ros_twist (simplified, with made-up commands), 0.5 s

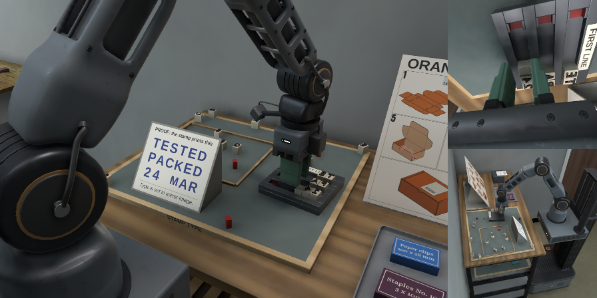R 479 -138 72, -1 0 -100, 100 -9 -1, 24. Base. Camera -141 -353 469, 75 45 -47, 52 -86 0

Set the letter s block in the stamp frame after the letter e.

twist: {linear: {x: -0.074, y: 0.174, z: 0.134}, angular: {x: 0.00, y: 0.00, z: 0.08}}
gripper: {position: 0.029}
cmd_vel: {linear: {x: 0.000, y: 0.000}, angular: {z: 0.000}}
